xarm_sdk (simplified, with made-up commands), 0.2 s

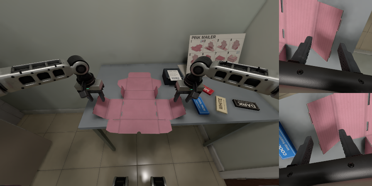R 441 -224 93, 0 4 -100, 1 100 4, 54. L 444 228 94, -1 -3 -100, 1 100 -3, 54. Base. Head 0 49. Camera 118 0 514, 66 0 -75, 0 -100 0
right.set_servo_cartesian([441.0, -224.4, 92.9, 177.8, 0.1, 179.5])
right.set_gripper_position(417)
left.set_servo_cartesian([443.6, 228.2, 93.6, -178.4, -0.4, 179.6])
left.set_gripper_position(418)
base.move(0.0, 0.0, 0.0)
head.move(0.1, 48.6)

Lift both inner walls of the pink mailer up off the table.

right.set_servo_cartesian([441.2, -233.3, 55.9, 174.1, 0.1, 179.6])
left.set_servo_cartesian([443.8, 237.4, 56.6, -174.3, -0.3, 179.5])
base.move(0.2, 0.0, 0.0)
